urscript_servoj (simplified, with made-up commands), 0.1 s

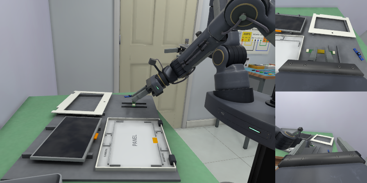R joints 96 -1 -7 153 81 92 1, 251 -366 240, 100 -5 -7, -4 -99 12, 110. L joints -40 73 21 86 63 -49 116, 481 -267 72, 73 -31 -61, -39 -92 1, 24. Torso joints 495. Camera 764 414 341, -38 -87 -31, -92 38 4
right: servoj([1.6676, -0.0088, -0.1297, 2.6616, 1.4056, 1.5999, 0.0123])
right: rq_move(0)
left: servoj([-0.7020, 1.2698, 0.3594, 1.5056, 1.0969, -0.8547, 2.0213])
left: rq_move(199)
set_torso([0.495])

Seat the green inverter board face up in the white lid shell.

right: servoj([1.6678, -0.0090, -0.1299, 2.6611, 1.4059, 1.5997, 0.0131])
left: servoj([-0.6280, 1.1656, 0.3457, 1.6924, 1.0098, -0.8645, 2.1193])
left: rq_move(210)
